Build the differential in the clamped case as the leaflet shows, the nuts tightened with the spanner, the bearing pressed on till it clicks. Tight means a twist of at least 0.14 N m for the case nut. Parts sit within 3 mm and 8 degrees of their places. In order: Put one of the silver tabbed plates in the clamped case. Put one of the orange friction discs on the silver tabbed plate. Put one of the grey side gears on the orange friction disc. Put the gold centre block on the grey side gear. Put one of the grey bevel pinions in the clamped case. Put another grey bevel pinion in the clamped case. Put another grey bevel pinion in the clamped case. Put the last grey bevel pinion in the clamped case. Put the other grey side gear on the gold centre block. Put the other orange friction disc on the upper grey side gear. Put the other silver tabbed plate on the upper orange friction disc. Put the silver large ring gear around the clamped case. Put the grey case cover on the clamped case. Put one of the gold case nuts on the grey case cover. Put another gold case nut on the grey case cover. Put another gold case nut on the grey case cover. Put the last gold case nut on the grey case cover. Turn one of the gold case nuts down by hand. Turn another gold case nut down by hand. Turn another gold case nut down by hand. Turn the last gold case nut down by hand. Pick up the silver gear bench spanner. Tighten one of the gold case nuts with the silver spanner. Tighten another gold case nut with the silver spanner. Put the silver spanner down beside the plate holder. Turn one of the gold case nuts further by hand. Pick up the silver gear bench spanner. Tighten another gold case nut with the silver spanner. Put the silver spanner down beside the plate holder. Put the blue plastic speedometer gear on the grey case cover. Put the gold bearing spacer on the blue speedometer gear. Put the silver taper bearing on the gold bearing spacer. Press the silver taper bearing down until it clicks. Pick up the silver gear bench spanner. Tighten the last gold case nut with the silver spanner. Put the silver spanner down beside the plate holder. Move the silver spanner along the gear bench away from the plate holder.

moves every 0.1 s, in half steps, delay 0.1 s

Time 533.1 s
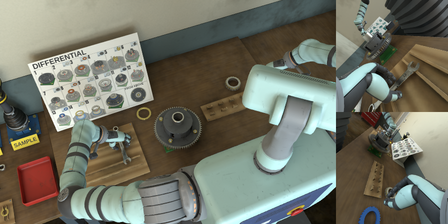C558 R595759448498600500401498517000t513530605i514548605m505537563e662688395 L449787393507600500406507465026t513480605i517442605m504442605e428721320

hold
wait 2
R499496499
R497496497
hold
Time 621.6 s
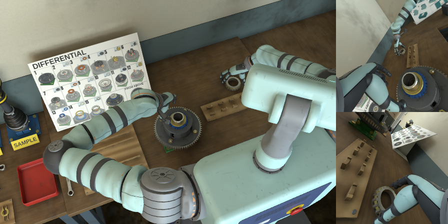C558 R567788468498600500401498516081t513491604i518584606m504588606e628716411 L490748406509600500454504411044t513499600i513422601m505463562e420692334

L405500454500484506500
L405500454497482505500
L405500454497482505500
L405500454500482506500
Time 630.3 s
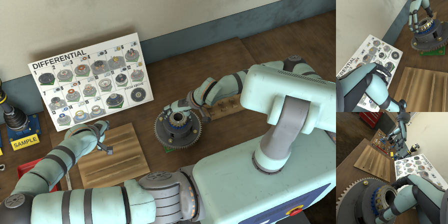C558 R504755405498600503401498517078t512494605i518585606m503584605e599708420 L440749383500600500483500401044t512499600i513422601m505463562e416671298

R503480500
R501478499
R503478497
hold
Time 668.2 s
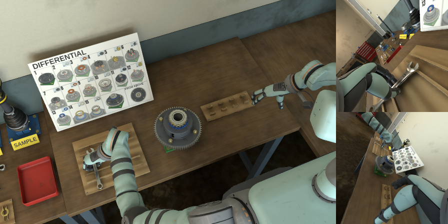C558 R582738407500600500403500526081t513492604i518586605m504586605e677683394 L424786373492600500595507529011t513473605i517449606m503449606e472737308

Lt501492497i500504498
Lt501492498i500505499m500503499
Li500505498
hold
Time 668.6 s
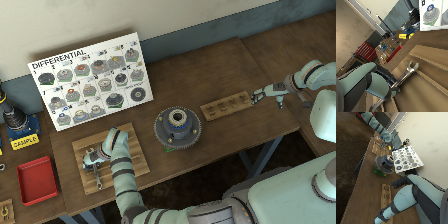C558 R582738407500600500403500526081t513492604i518586605m504586605e677683394 L424786373492600500595507529010t513472604i518449605m503449606e472737308

hold
L501488499
L501480499
L500472497e492496497
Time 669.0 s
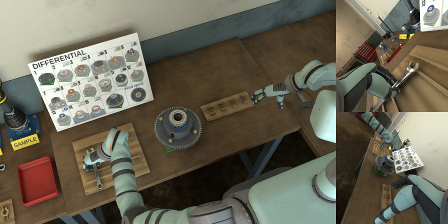C558 R582738407500600500403500526081t513492604i518586605m504586605e677683394 L424785374492600500595507529009t513472604i518450605m503450605e472737308

L503464497500502500500e490494495
L509460498500508500500
L516458497500516500500
L530460495501528501500
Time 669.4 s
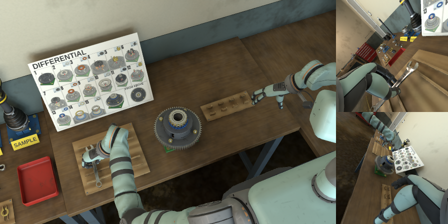C558 R582738407500600500403500526081t513492604i518586605m504586605e677683394 L425778373492600501597507525009t513472604i518450605m503450605e470736305

L546462491501536501500
L566470487499544501500
L582478483499550501500e492498437
L590482481499552499500e489494437
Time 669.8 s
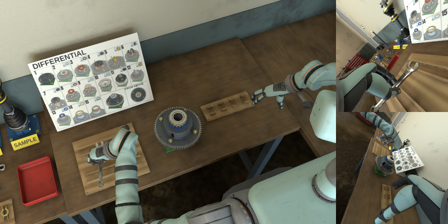C558 R582738407500600500403500526081t513492604i518586605m504586605e677683394 L437771372491600503600509496009t513472604i518450605m503450605e469737292

L595484480500548497500e492492443
L599490479500538497500
L602494479499528499500
L605498479500520500500
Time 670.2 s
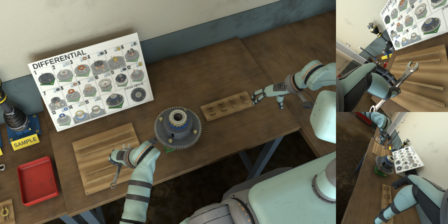C558 R582738407500600500403500526081t513492604i518586605m504586605e677683394 L457768367493600506593508464009t513472604i518450605m503450605e470738282

L603498480500514500500e539528489
L593498481499510499500e539528495
L582500483499508499500e538526498
L561500491501506499500e532522503
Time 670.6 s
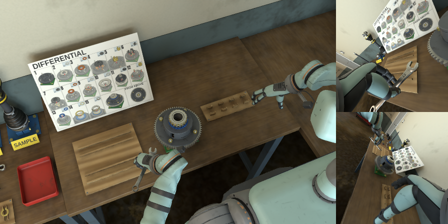C558 R582738407500600500403500526081t513492604i518586605m504586605e677683394 L478768363493600506589509455009t513472604i518450605m503450605e479744281

L543498500501504499500e524516508
L525498510499502499500
L513498518499502499500
L507498520
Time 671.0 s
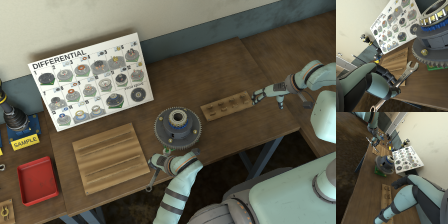C558 R582738407500600500403500526081t513492604i518586605m504586605e677683394 L487768364494600506588508453009t513472604i518450605m503450605e483747284

L503498516
L501498507
hold
hold
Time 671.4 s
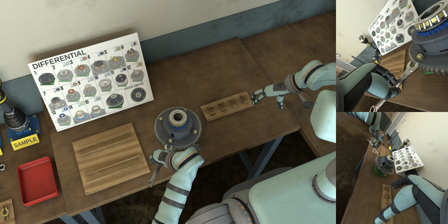C558 R582738407500600500403500526081t513492604i518586605m504586605e677683394 L488769368494600506587508452009t513472604i518450605m503450605e484747286

hold
hold
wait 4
L499498501t500491497i500504499
L500498506497502500500
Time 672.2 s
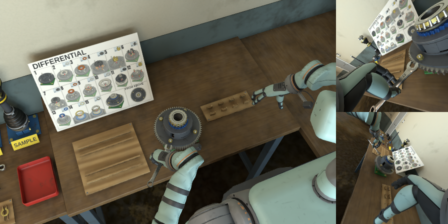C558 R582738407500600500403500526081t513492604i518586605m504586605e677683394 L487769368494600506587508452009t513472604i518450605m503450605e484747286

L500498508497504500500
L500498508497504500500
L501498507496504498500
L502498509496504498500
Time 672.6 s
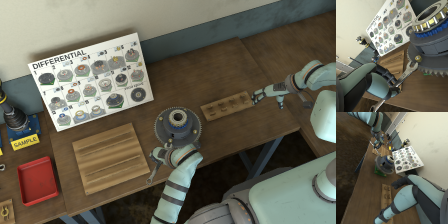C558 R582738407500600500403500526081t513492604i518586605m504586605e677683394 L487769370495600504586506449009t513471604i518449605m503449606e484747289

L502498509497504500500
L501498507497502500500
L501498507
L502496509
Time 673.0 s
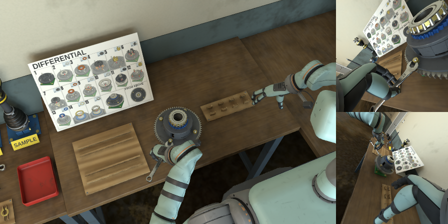C558 R582738407500600500403500526081t513492604i518586605m504586605e677683394 L488769372496600501585504448009t512471604i518449605m503449606e484747292

L503496506
L501496504
hold
hold
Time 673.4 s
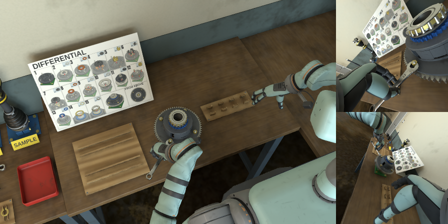C558 R582738407500600500403500526081t513492604i518586605m504586605e677683394 L488769373496600501585505448009t512471604i518449605m503449606e484747293

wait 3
Lt502492498m501504498
L501498499
L504498502
L504498504
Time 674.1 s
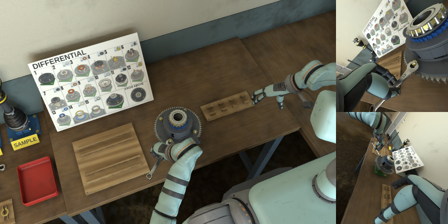C558 R582738407500600500403500526081t513492604i518586605m504586605e677683394 L488769373496600501585505448009t513472604i518449605m504450605e485748293

L504496504
L504496504
hold
hold
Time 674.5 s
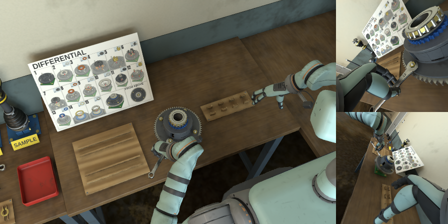C558 R582738407500600500403500526081t513492604i518586605m504586605e677683394 L489769375496600501585504448009t513472604i518449605m504450605e485748295

hold
L494496503500512500500e470484500
L488496505500522500500
L487496506500524500500
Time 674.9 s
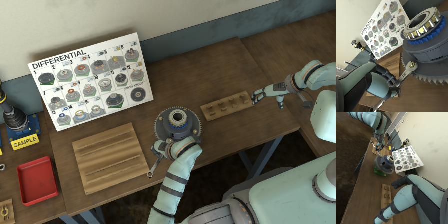C558 R582738407500600500403500526081t513492604i518586605m504586605e677683394 L488769375496600502581505441009t513472604i518449605m504450605e480745294

L487496506500524500500m500502499
hold
hold
hold
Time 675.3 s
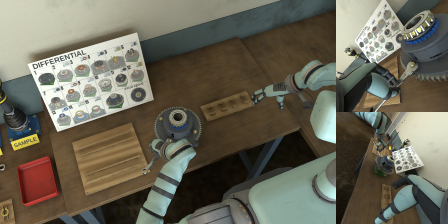C558 R582738407500600500403500526081t513492604i518586605m504586605e677683394 L486769376496600502574504433009t513472604i518449605m504450605e474741293

hold
hold
L500498500500502500500
L499498501500504500500
L494496503500512500500
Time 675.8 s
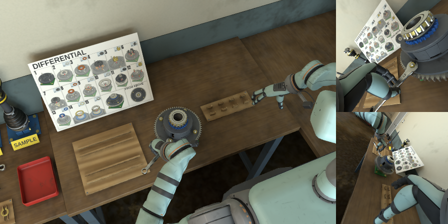C558 R582738407500600500403500526081t513492604i518586605m504586605e677683394 L486769377496600502573504432009t513472604i518449605m504450605e474741293

L491496505500520500500e462470496
L490496509503522500500
L491498508501520499500
L494496503500512500500
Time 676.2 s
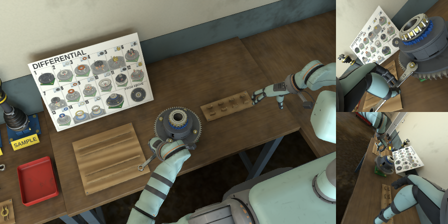C558 R582738407500600500403500526081t513492604i518586605m504586605e677683394 L484769378496600503562505422009t513472605i518450605m504450605e467735292

hold
L500496500
hold
hold
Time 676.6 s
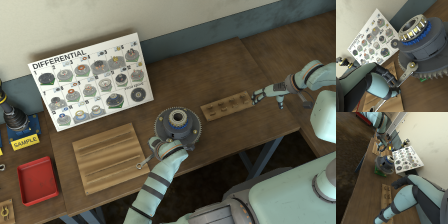C558 R582738407500600500403500526081t513492604i518586605m504586605e677683394 L484769379496600503561505421009t513472605i518450605m504450605e466734292

hold
L496498504500512500500
L492498509500524500500
L489496512500528500500
L489496512501526499500
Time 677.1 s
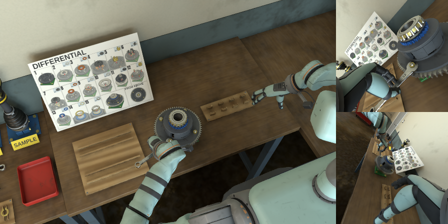C558 R582738407500600500403500526081t513492604i518586605m504586605e677683394 L483769380496600503551505414010t513472605i518450605m504450605e462730291

L494496508501516499500m500501500
hold
L499496501
hold
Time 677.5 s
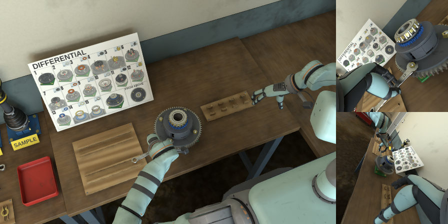C558 R582738407500600500403500526081t513492604i518586605m504586605e677683394 L482769381497600504543504410010t514473605i518450605m504450605e460728291

hold
L497496503500508500500
L495496507500518500500
L494496511501520501500t500490497
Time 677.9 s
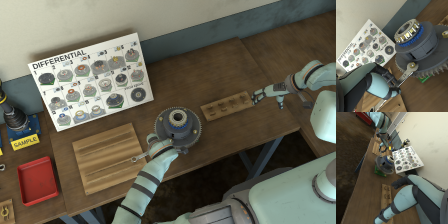C558 R582738407500600500403500526081t513492604i518586605m504586605e677683394 L482769382497600504539504408010t514473605i518450605m504450605e459726291

L494496511501518501500
L495496507500512500500
hold
Li499503499m500502499
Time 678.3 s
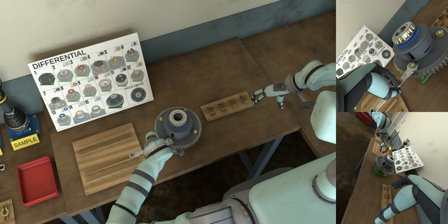C558 R582738407500600500403500526081t513492604i518586605m504586605e677683394 L481769383497600504528505404010t514473605i518450605m504450605e457723292

hold
Lt499490497
L502498496500494500500
L502498493500488500500
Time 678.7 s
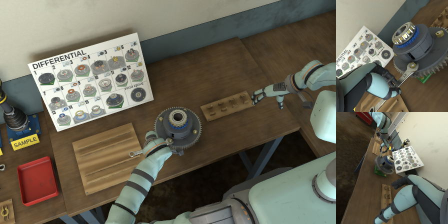C558 R582738407500600500403500526081t513492604i518586605m504586605e677683394 L481769384497600504529505404009t513473605i517450605m504451605e457724292

L503496492500486500500
L505496490500486500500e506508500
hold
hold
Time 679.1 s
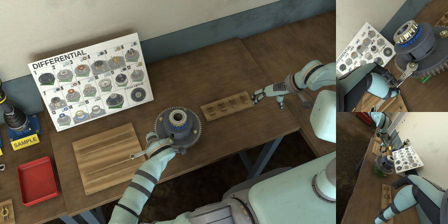C558 R582738407500600500403500526081t513492604i518586605m504586605e677683394 L482769382497600504538504408009t512472604i517449605m504450605e458725292

hold
hold
L499496496
L496498496
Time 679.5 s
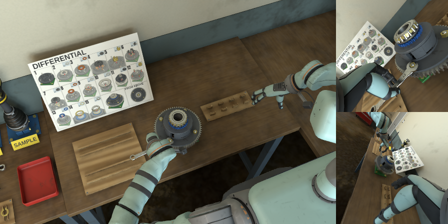C558 R582738407500600500403500526081t513492604i518586605m504586605e677683394 L481769382497600503538504408009t512472604i517449605m504450605e458725291

L495498494
L493496493
L492496491
L492496491
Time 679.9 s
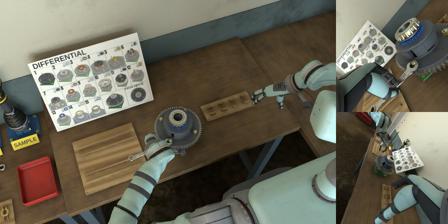C558 R582738407500600500403500526081t513492604i518586605m504586605e677683394 L480769381497600503538504408009t512472604i517449605m504449605e458724290

L492496491
L491496490
L491496490
L491496490
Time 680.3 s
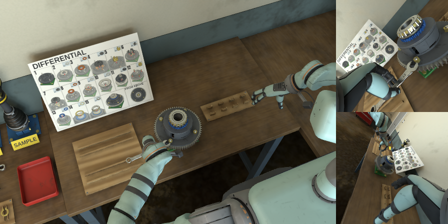C558 R582738407500600500403500526081t513492604i518586605m504586605e677683394 L478769379497600504538504408009t512472604i517449605m504449605e457723288

hold
hold
hold
L497494497
L496492496
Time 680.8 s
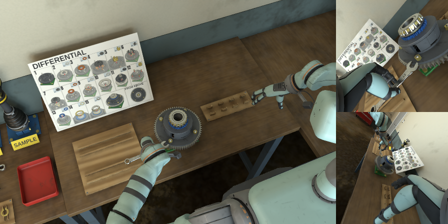C558 R582738407500600500403500526081t513492604i518586605m504586605e677683394 L477769378497600503538504408009t512472604i517449605m504449605e456722287

L496490496
L495490497
hold
hold
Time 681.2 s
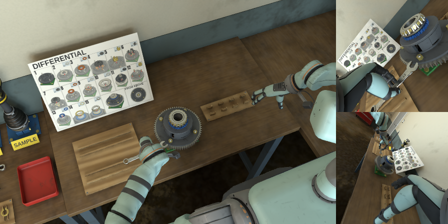C558 R582738407500600500403500526081t513492604i518586605m504586605e677683394 L476767378497600503538504408009t512472604i517449605m504449605e455721286

hold
B504500500
B516501500
B531502500
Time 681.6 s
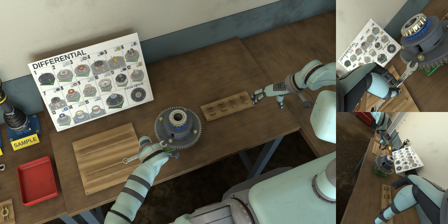C558 R582738408500600501403499526081t513492604i518586605m504586605e676683397 L475767379497600504538505408009t512472604i517449605m504449605e454721289

B543502499
L494506514m500504498 B546503499
B541503500
B528502500
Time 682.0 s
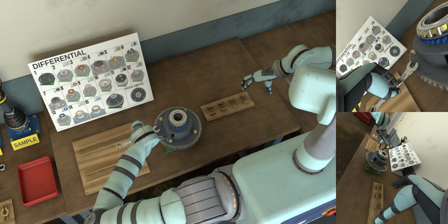C558 R573739428500600499403500526081t513492604i518586605m504586605e668683413 L466768399497600503538503408009t512472604i517449605m504450605e447721306

hold
hold
hold
hold
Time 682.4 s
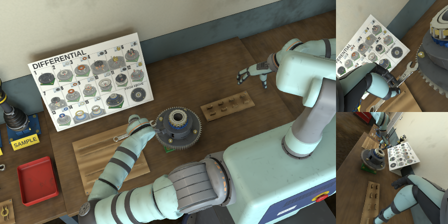C558 R573737427500600501403499526081t513492604i518586605m504586605e668683415 L466767398497600504538505408009t512472604i517449605m504450605e445721307

hold
hold
hold
hold
